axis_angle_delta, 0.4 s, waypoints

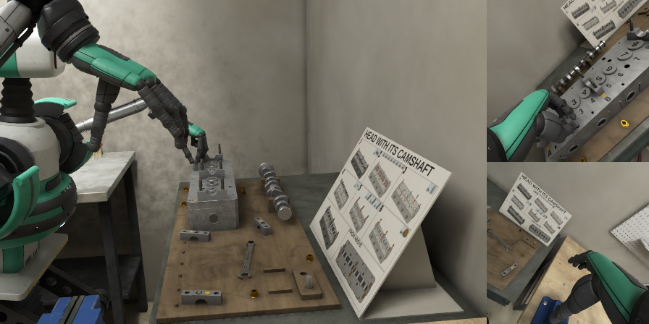R 350 -317 1214, 1 0 -100, 100 1 1, 96, tips 15 -12 123, 21 106 124, 4 106 125, -13 107 122, -28 104 102. L 381 468 983, 5 -1 -100, -98 17 -5, 2, tips 16 -36 124, 24 -52 125, 6 -54 126, -10 -43 56, -22 -42 51. Base. Camera 465 -941 1341, 5 97 -26, 100 -6 -5

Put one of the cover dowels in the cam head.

right position: 0.0 0.0 0.0
left position: -0.2 0.2 -0.1; gripper: 0.0; thumb: 0.0 -1.0 -0.3; index: -0.1 0.5 -0.2; middle: 0.0 0.7 -0.3; ring: 0.0 0.1 0.0; little: 0.0 0.0 0.0
base: 0.0 0.0 0.0
